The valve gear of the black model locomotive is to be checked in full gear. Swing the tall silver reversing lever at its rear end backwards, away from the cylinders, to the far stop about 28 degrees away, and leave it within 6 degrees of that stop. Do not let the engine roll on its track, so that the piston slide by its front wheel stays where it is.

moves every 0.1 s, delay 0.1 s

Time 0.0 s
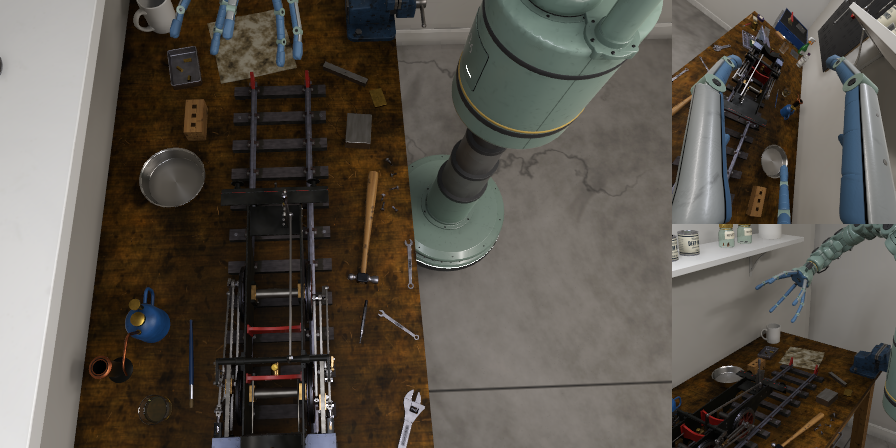C571 R459668384483547413406519528182t500400692i595469692m559581692r441581692l405469692e514600453

hold
Ri504499499l496499499
Ri515495493l485495493
Ri527491486l473491486
Ri530490483l470490483
Ri525492483l475492483
Ri515495488l485495488
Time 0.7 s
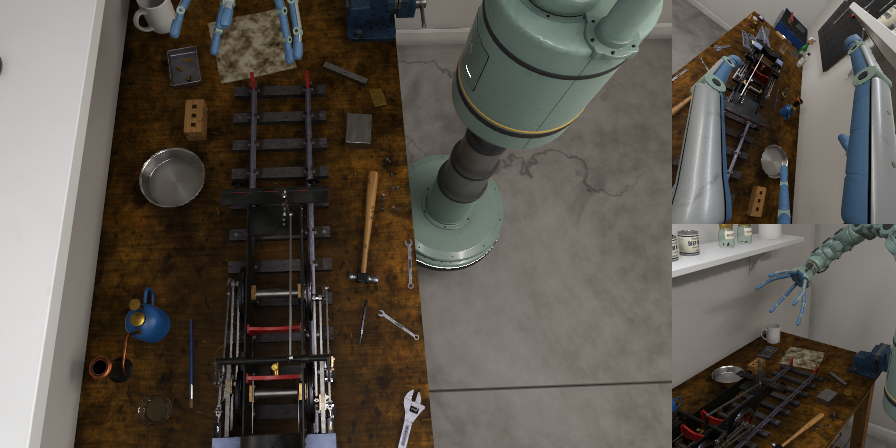C571 R459668384483547413406519528182t500400691i623460678m559581692r441581692l377460678e514600453

Ri506498495l494498495
Ri505498495l495498495
hold
hold
Re498497501
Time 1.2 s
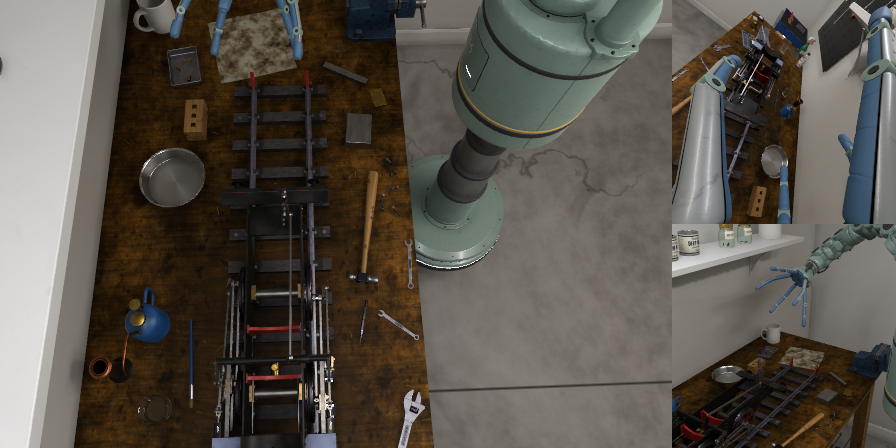C571 R459668384483547413406519528182t500400691i638455666m559581692r441581692l362455666e514600453

Re494493502
hold
Re495495499
hold
hold
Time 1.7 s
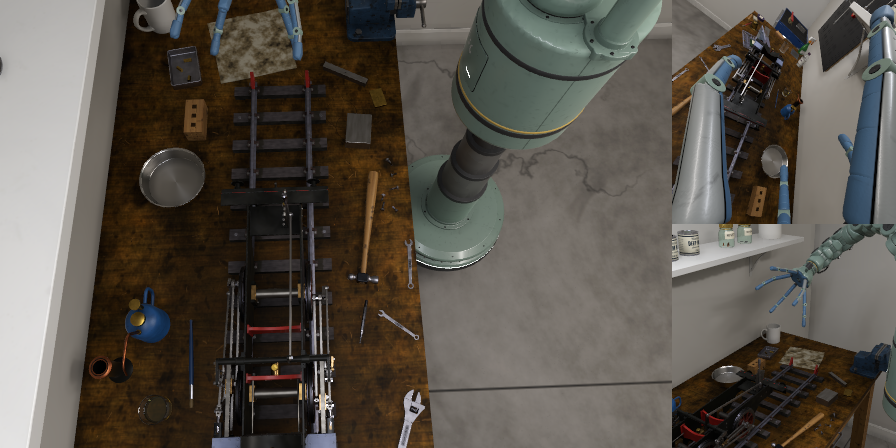C571 R459668384483547413406519528182t500400691i639455665m559581692r441581692l361455665e512598454

Re495495498
Re494493496
Re494494495
Re495496493
Re495494491
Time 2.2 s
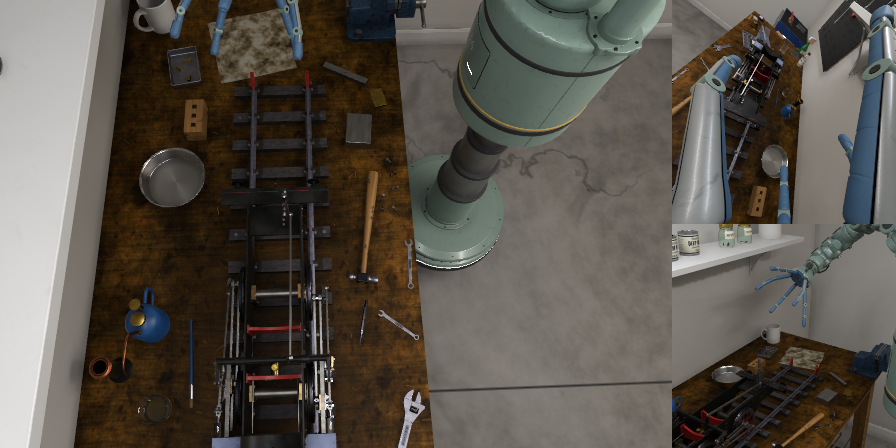C571 R459669384483547413406519528182t500400691i639455665m559581692r441581692l361455665e511596453

Re494493488
Re493493486
Re493493484
Rt500502500m499499500r501499500e492493481
R502502495t500508500m496494500r504494500
R504505489501501500500t500512500m493491500r507491500
R507510480503502501500t500510500m493491500r507491500
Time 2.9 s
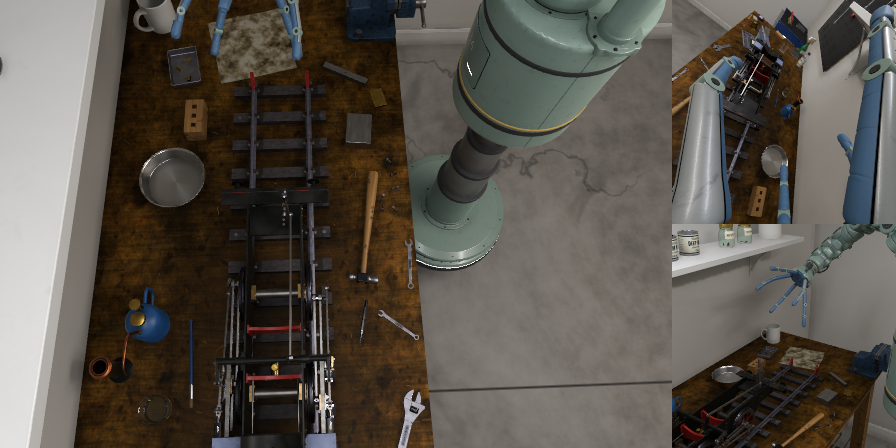C571 R459668384483547413406519528182t500402692i639455665m558580692r442580692l361455665e511596453

R510514473504503501500t500507500m494491500r506491500
R514517468505504501500t500505500m494491500r506491500
R514517468506504501500t500505500m494491500r506491500e497484436
R516517468506504501500t500507500m494491500r506491500e498483431
R519525466507506501500t500508500m494491500r506491500
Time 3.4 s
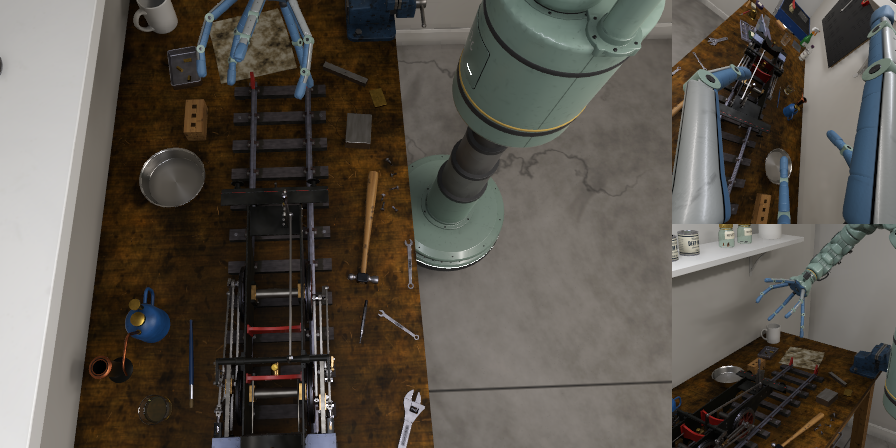C571 R464674371478551417407515533145t500418692i639455665m545562692r455562692l361455665e513594445

R523533464508509501500t500508500m494491500r506491500
R522532469508509502500t500508500m493491500r507491500
R518522472506507502500t500508500m493491500r507491500
R518521472506506501500t500509500m493491500r507491500e509507483
R520521471506507502500t500509500m493491500r507491500e508510477
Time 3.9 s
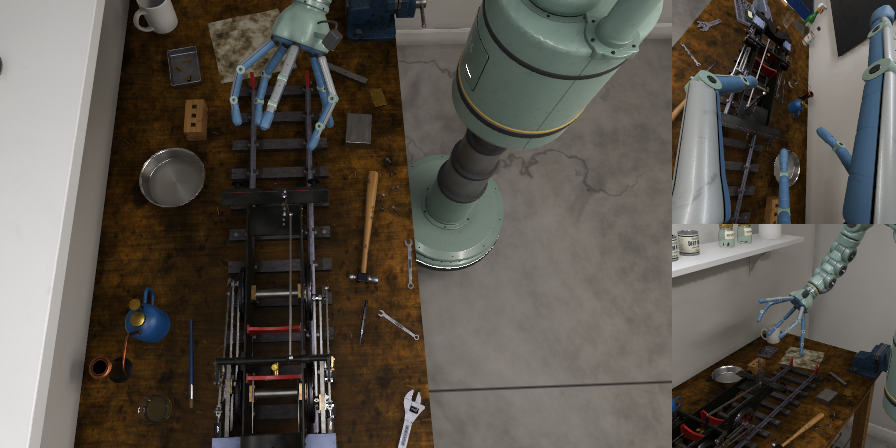C571 R473687355468558425411509545112t500431692i639455665m535548692r465548692l361455665e517593424

R522522473506508502500t500509500m493490500r507490500
R517520482506507502500t500509500m493490500r507490500
R510516489505506502500t500509500m493490500r507490500
R504509495503504501500t500512500m493490500r507490500
Rt500512500m497495500r503495500
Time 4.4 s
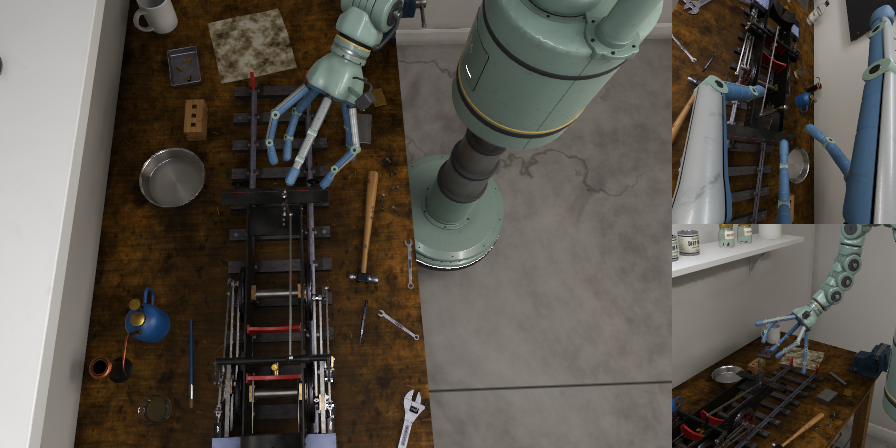C571 R482698344457564436417501556076t500447692i639455665m523532692r477532692l361455665e521597406

R499500501500501500500t500512500m497495500r503495500
Rt500513500
Rt500503499m498497499r502497499
Rt500512497i495502504m493490497r507490497l505502504
R499501499t500505500i499500500m497496500r503496500l501500500
